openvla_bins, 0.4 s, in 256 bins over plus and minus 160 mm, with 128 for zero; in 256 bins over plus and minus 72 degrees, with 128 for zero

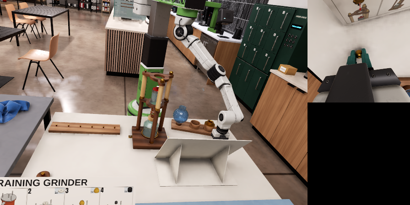R 392 282 1302, -14 88 46, -99 -8 -14, 20. Base. Camera 818, 15 -87 -47

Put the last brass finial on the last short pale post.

131 71 96 128 130 130 1 128 128 128
